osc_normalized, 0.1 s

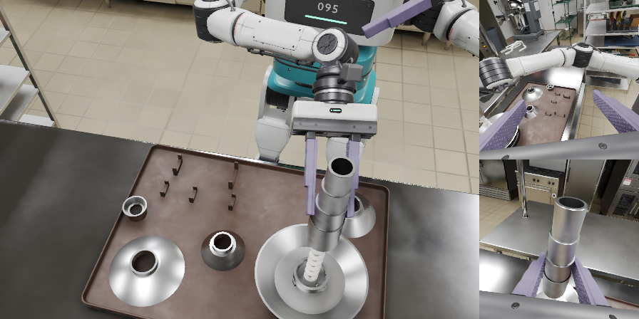R 696 111 348, 84 21 -50, 23 -97 0, 48. L 308 71 451, 42 -76 -49, -88 -48 -1, 128. Camera 1084 94 948, -58 -20 -79, -31 95 -1

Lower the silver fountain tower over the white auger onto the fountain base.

[0.002, 0.001, -0.064, 0.000, 0.000, 0.000, 0.55, 0.000, 0.000, 0.000, 0.000, 0.000, 0.000, -1.00]
